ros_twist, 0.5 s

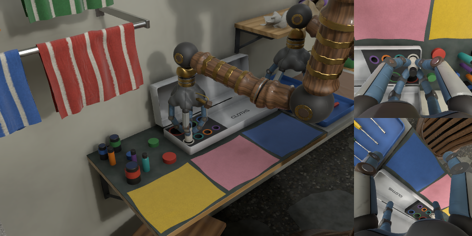R 401 -65 950, 0 0 -100, 0 100 0, 195, tips 0 -110 179, 109 0 179, 0 109 179, -109 0 179. L 555 295 870, 0 0 -100, -70 71 0, 22, tips 0 21 179, 21 0 179, 0 -21 179, -21 0 179. Base. Camera -261 929 1541, 70 -50 -52, -60 -80 -5

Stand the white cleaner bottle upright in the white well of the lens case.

right_twist: {linear: {x: 0.000, y: 0.000, z: 0.000}, angular: {x: 0.00, y: 0.00, z: 0.00}}
right_gripper: {position: 0.195}
right_thumb: {thumb_x: 0.000, thumb_y: 0.000, thumb_z: 0.000}
right_index: {index_x: 0.000, index_y: 0.000, index_z: 0.000}
right_middle: {middle_x: 0.000, middle_y: 0.000, middle_z: 0.000}
right_ring: {ring_x: 0.000, ring_y: 0.000, ring_z: 0.000}
left_twist: {linear: {x: 0.001, y: 0.001, z: -0.025}, angular: {x: 0.00, y: 0.00, z: 0.00}}
left_gripper: {position: 0.008}
left_thumb: {thumb_x: 0.000, thumb_y: 0.000, thumb_z: 0.000}
left_index: {index_x: 0.000, index_y: 0.000, index_z: 0.000}
left_middle: {middle_x: 0.000, middle_y: 0.000, middle_z: 0.000}
left_ring: {ring_x: 0.000, ring_y: 0.000, ring_z: 0.000}
cmd_vel: {linear: {x: 0.000, y: 0.000}, angular: {z: 0.000}}
